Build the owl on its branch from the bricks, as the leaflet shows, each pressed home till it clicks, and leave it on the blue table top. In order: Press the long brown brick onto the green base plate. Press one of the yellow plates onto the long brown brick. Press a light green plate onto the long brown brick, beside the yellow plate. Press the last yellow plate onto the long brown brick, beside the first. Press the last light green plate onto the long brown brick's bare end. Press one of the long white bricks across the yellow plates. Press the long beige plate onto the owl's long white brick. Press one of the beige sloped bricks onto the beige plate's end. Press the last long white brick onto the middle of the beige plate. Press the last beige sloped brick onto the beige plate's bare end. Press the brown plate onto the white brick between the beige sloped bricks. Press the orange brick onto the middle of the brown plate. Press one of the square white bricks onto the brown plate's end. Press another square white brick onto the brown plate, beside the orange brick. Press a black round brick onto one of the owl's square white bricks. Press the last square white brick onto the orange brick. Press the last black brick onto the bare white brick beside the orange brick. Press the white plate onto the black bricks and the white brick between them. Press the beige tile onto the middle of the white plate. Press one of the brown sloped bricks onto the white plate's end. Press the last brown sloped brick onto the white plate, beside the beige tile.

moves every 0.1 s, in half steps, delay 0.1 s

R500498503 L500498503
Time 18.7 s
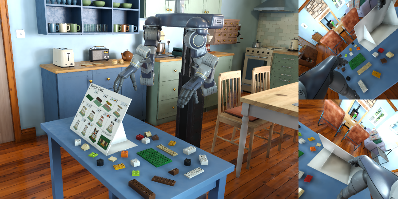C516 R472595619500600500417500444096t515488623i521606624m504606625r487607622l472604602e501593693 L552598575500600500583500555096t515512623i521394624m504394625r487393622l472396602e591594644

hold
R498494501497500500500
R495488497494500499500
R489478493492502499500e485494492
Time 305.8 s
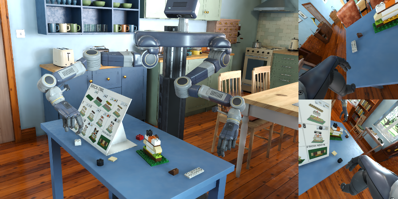C516 R417623537500600501594500466046t515516625i524577626m506577625r490540566l478539559e428552605 L592646540501600500553500585047t515484624i524423625m506423625r490460566l479461560e549585605

R493542587500464500500e493516532
R493542587500464500500e495512531
R491542587500466500500e496514528
R492544586500466500500e495514524
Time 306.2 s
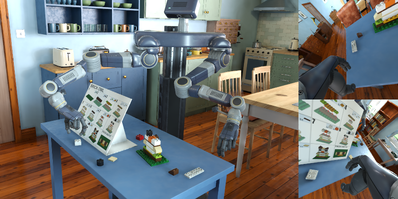C516 R415633556500600500600500493046t515516625i524577626m506577625r490540566l478539559e426555613 L592646540501600500553500585047t515484624i524423625m506423625r490460566l479461560e549585605

R493544583500464500500
R494540573500468500500
R494534561502474499500
R497524546502480499500
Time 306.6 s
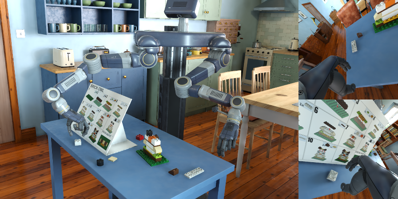C516 R413642573500600499598500517046t515516625i524577626m506577625r490540566l478539559e426558620 L592646540501600500553500585047t515484624i524423625m506423625r490460566l479461560e549585605

R498518532500486500500
R500510519
R501504509501496502500
R500500504
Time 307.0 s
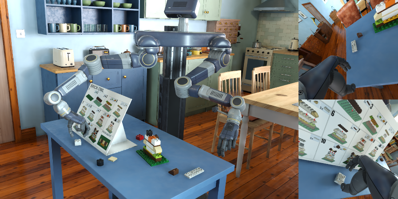C516 R412646579500600500597500526046t515516625i524577626m506577625r490540566l478539559e426561623 L592646540501600500553500585047t515484624i524423625m506423625r490460566l479461560e549585605

hold
hold
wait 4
R500500500
hold
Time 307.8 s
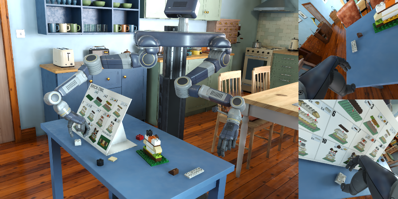C516 R412646579500600500596500527046t515516625i524577626m506577625r490540566l478539559e426561622 L592646540501600500553500585047t515484624i524423625m506423625r490460566l479461560e549585605

hold
hold
R499512503
R497528502e504520484
R497536499e507524480
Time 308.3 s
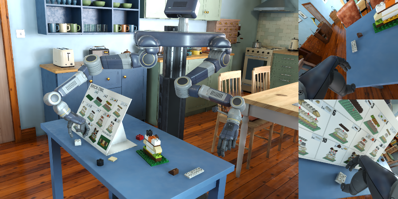C516 R412647579500600500596500527046t515516625i524577626m506577625r490540566l478539559e426562622 L592646540501600500553500585047t515484624i524423625m506423625r490460566l479461560e549585605

R500532500e506520478
R501524502
R501514502498500501500
R502506503
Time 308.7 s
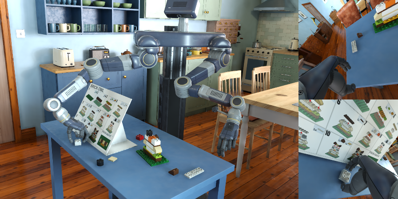C516 R411655578500600500596500527046t515516625i524577626m506577625r490540566l478539559e427566618 L592646540501600500553500585047t515484624i524423625m506423625r490460566l479461560e549585605

R502502503
hold
hold
hold
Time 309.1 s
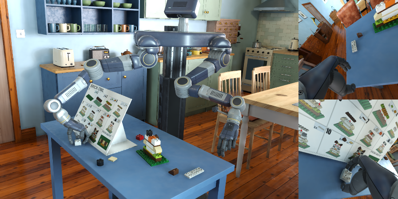C516 R411656578500600500596500527046t515516625i524577626m506577625r490540566l478539559e427567618 L592646540501600500553500585047t515484624i524423625m506423625r490460566l479461560e549585605

Rt500509500i500490500m500491500
R501498502t500513500i500487500m500488500
Rt500512500i500488500m500488500
Rt500501500m500494500
Rt501514496i499492497m500494497r500500499l501500499
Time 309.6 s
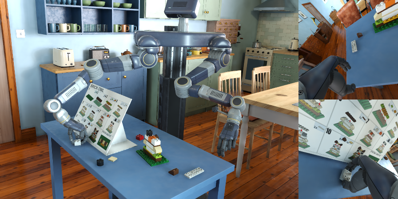C516 R411656578500600500596500527028t515524625i524567626m506568626r490540566l478539559e427567618 L592646540501600500553500585047t515484624i524423625m506423625r490460566l479461560e549585605

Rt503530489i498486495m499489494r500500497l501500497
Rt505541483i497482493m499484492
Rt505538483i497481493r500500497l501500497
R506488499t505539483i497479492m500481492r500500497
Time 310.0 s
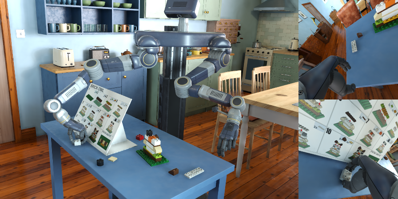C516 R411656578500600500596500527026t515526624i524566626m506567625r490540563l479539557e427567618 L592646540501600500553500585047t515484624i524423625m506423625r490460566l479461560e549585605

R511470491i497478492l501501498
R522458475500498500500m499481492r500500497l500500498
R539452456500496500500t504537484i497479493m498482492l500500498
R553450443499496498500t504536485i497480493r500501497l500500498e497468476
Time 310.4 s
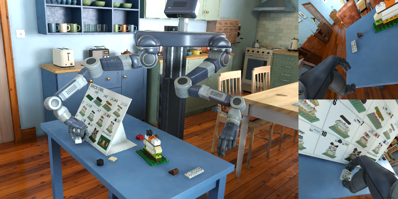C516 R413651575500600500596500527025t515526624i524566626m507567625r490540560l479540554e426564619 L592646540501600500553500585047t515484624i524423625m506423625r490460566l479461560e549585605

R559446439499496498500
R566446443500494500500t504534486i497481493m499483493l500501499
R571448447500494500500r499501499l500501499
R574448449500496500500l500501499e504472475
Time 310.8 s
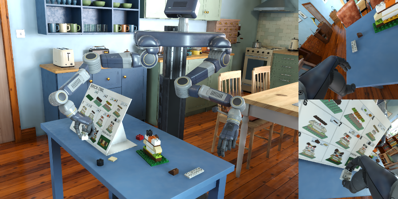C516 R426640562500600500595500531025t515526624i524566626m506567625r490541557l479540552e426556614 L592646540501600500553500585047t515484624i524423625m506423625r490460566l479461560e549585605

R577448453499496498500t504533487m500484493r500501499l500501499e504472472
R580450458499494498500r500501499l500501499e505474469
R583452463e507476473
R587454467500496500500e508478474
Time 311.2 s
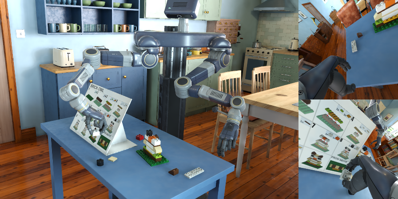C516 R442629551500600500594500535025t515526624i524566626m507567625r490542556l478541551e427550608 L592646540501600500553500585047t515484624i524423625m506423625r490460566l479461560e549585605

R590456472500494500500e510482469
R592458478499494498500e511480471
R594460482499496498500e512480470
R596464490500496500500e512486470
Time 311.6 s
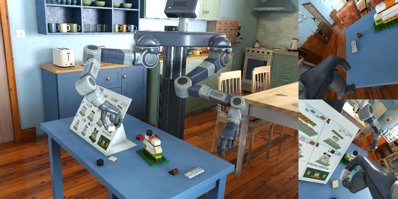C516 R462619545500600500592500538025t515526624i524566626m507567625r490542556l478542551e429545602 L592646540501600500553500585047t515484624i524423625m506423625r490460566l479461560e549585605

R599468495500494500500e514486469
R600476501499494498500e516488465
R601486506499494498500e518492464
R600498513e518500464
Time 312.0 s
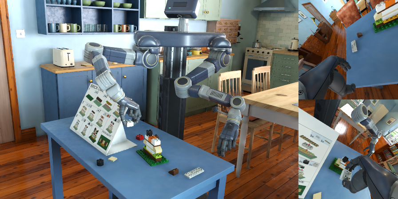C516 R483613543500600500591500542025t515526624i524566626m507567625r490542556l478542551e432541595 L592646540501600500553500585047t515484624i524423625m506423625r490460566l479461560e549585605

R598514521500496500500e518508464
R583530523500494500500e518518464
R560546518e515526470
R536550514499498498500e514528476
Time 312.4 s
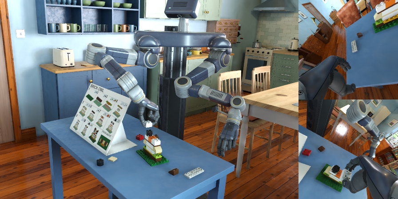C516 R504616546499600500589501546025t515526624i524566626m507567625r490542556l478542551e436542587 L592646540501600500553500585047t515484624i524423625m506423625r490460566l479461560e549585605

R517542509499498498500
R508528505
R504514502
R501506502500498500500
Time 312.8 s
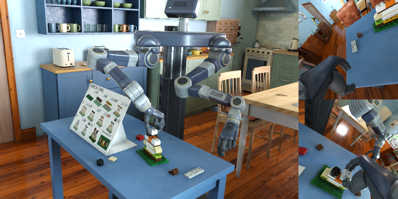C516 R509625548500600500588500547025t515526624i524566626m507567625r490542556l478542551e438547584 L592646540501600500553500585047t515484624i524423625m506423625r490460566l479461560e549585605

hold
hold
Rt505533487i497482494r500501500
hold
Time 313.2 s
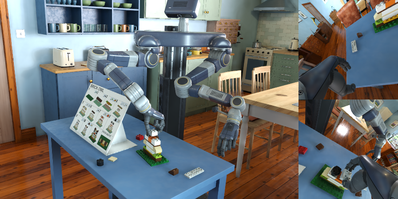C516 R509626548500600500588500547025t515526624i524566626m507567625r490542556l478542551e438548584 L592646540501600500553500585047t515484624i524423625m506423625r490460566l479461560e549585605

hold
hold
hold
R503506505498504501500
R502514508499508503500
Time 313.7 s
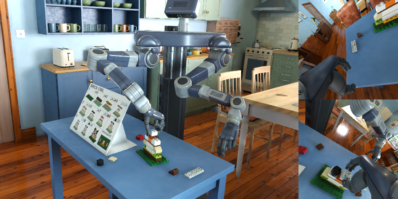C516 R509626548500600500588500547025t516526624i524566626m507567625r490543556l478542551e438548584 L592646540501600500553500585047t515484624i524423625m506423625r490460566l479461560e549585605

R501514506501506502500
R499508503
R499506503
R500504504
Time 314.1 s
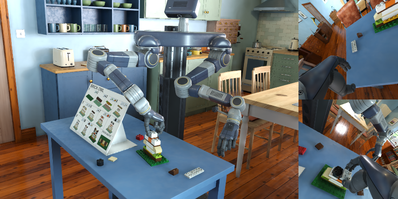C516 R509629548499600500590500544025t516526624i524566626m507567625r490543556l478542551e438550584 L592646540501600500553500585047t515484624i524423625m506423625r490460566l479461560e549585605

R502502503
hold
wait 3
R501504502
R501510502
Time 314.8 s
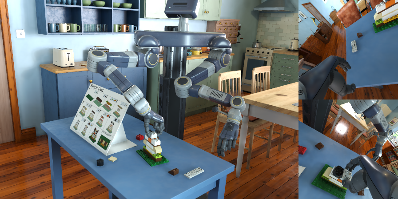C516 R509630549499600500590501544025t516526624i524566626m507567625r490543556l478542551e438550584 L592646540501600500553500585047t515484624i524423625m506423625r490460566l479461560e549585605

R501514502
R501518502e505504492
R501516502e502502496
R501518502t503535486i497481494m498484494
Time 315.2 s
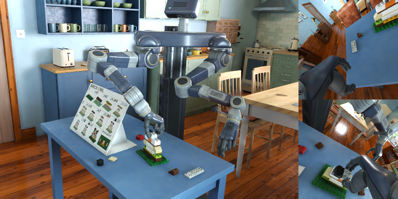C516 R509631549500600500590500544025t516525624i524565625m507566624r490543556l478542551e438550584 L592646540501600500553500585047t515484624i524423625m506423625r490460566l479461560e549585605

Rt504538484i497480493m498483493
Rt504539484m499482493
R500508500i497480493
R501500502
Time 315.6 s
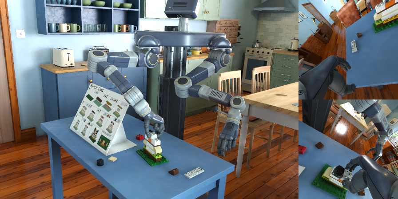C516 R509631549499600500590500544025t515525624i525565625m506566624r490543556l478542551e438550584 L592646540501600500553500585047t515484624i524423625m506423625r490460566l479461560e549585605

R501500502
hold
Rt504537485i496481493m499483493
Rt504536486
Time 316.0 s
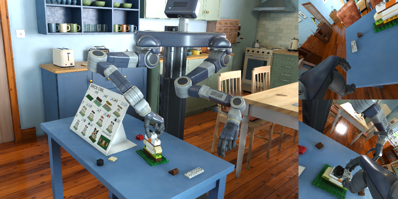C516 R509631549499600500590500544025t515525624i524565625m507566625r490543556l478542551e438550584 L592646540501600500553500585047t515484624i524423625m506423625r490460566l479461560e549585605

Rt503527491i498486496m499487495
R501500502t501510498i500495499m499496499
Rt500499500i501501500m500501500
R501500502t500498500i500502500m500502500
Rt500497500i500503500m500503500
Rt500497500i500504500m500504500
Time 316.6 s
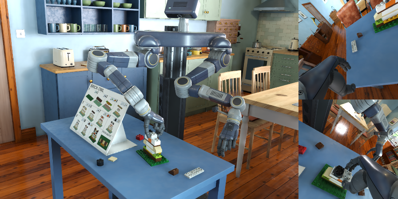C516 R509631549499600500590500544030t515523624i525568626m507568625r490543556l478542551e438550584 L592646540501600500553500585047t515484624i524423625m506423625r490460566l479461560e549585605

Rt500492500i500510500m500510500r500499502l500499504
Rt500494500i499508500m500507500r500498506l500499503
Rr500499504l501498506
Rl500499503
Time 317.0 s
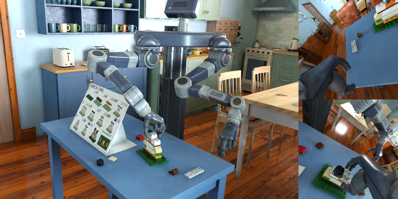C516 R509631549499600500590500544046t515516624i524577626m507577625r490541560l478541554e438550584 L592646540501600500553500585047t515484624i524423625m506423625r490460566l479461560e549585605

Rr500500502l500500503
Rt500501500l500500502
Rt500501500r500500502
R502496503r500500502l501500501
R502492503r500500502l501500501
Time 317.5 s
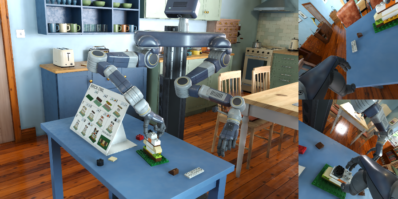C516 R509631549499600500590500544046t515516624i524577626m507577625r490541563l478540558e438550584 L592646540501600500553500585047t515484624i524423625m506423625r490460566l479461560e549585605

R501476502500504500500r500500502
R498458501500508500500
R484448496498518501500r500499501e484464528
R464450491498528501500r500499501e479462540
